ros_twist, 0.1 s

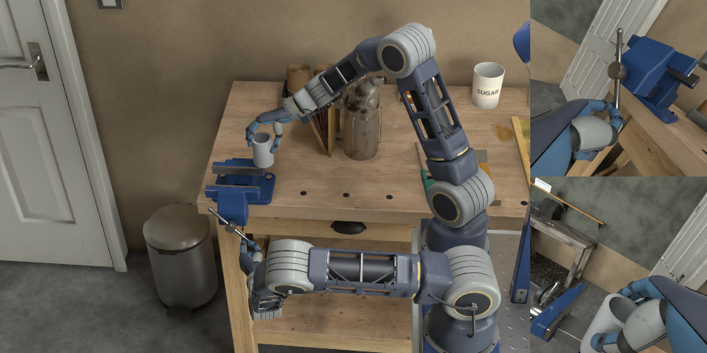R 697 -329 1089, 28 37 -88, 96 -12 26, 46, tips 13 9 105, 18 67 106, 3 69 105, -11 65 102. L 689 -180 865, -33 -94 -13, -94 32 5, 0, tips 28 -65 80, 25 -94 102, 4 -34 54, -8 -32 49. Camera 385 1241 2328, 15 -75 -64, -99 -14 -6

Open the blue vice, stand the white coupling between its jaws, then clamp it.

right_twist: {linear: {x: 0.155, y: 0.073, z: -0.012}, angular: {x: 0.01, y: 0.03, z: 0.11}}
right_gripper: {position: 0.031}
right_thumb: {thumb_x: 0.000, thumb_y: 0.000, thumb_z: 0.000}
right_index: {index_x: 0.000, index_y: 0.000, index_z: 0.000}
right_middle: {middle_x: 0.000, middle_y: 0.000, middle_z: 0.000}
right_ring: {ring_x: 0.000, ring_y: 0.000, ring_z: 0.000}
left_twist: {linear: {x: 0.000, y: 0.000, z: 0.000}, angular: {x: 0.00, y: 0.00, z: 0.00}}
left_gripper: {position: 0.000}
left_thumb: {thumb_x: 0.000, thumb_y: 0.000, thumb_z: 0.000}
left_index: {index_x: 0.000, index_y: 0.000, index_z: 0.000}
left_middle: {middle_x: 0.000, middle_y: 0.000, middle_z: 0.000}
left_ring: {ring_x: 0.000, ring_y: 0.000, ring_z: 0.000}
